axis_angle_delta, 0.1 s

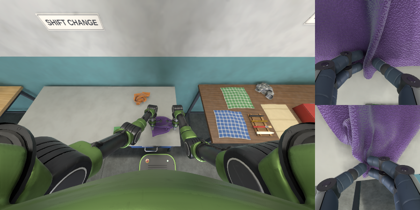R 431 -158 842, 4 0 -100, 100 -2 4, 0, tips 0 -10 144, 12 8 146, -12 7 145. L 437 43 819, 0 0 -100, -100 2 0, 14, tips 0 16 145, 12 -15 146, -12 -15 146. Base. Head 0 60. Camera 100 -1 1822, 50 0 -87, 0 -100 0

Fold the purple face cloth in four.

right position: 0.0 0.0 0.0; rotation: -0.15 0.98 0.17 0.1; gripper: 0.0; thumb: 0.0 2.9 -1.9; index: 0.0 -2.5 -1.4; middle: 0.0 -2.3 -1.3
left position: -0.1 0.1 -0.3; rotation: 0.68 0.73 -0.06 0.1; gripper: 0.6; thumb: 0.0 -0.5 0.0; index: 0.0 0.5 0.0; middle: 0.0 0.5 0.0
base: 0.0 0.0 0.0
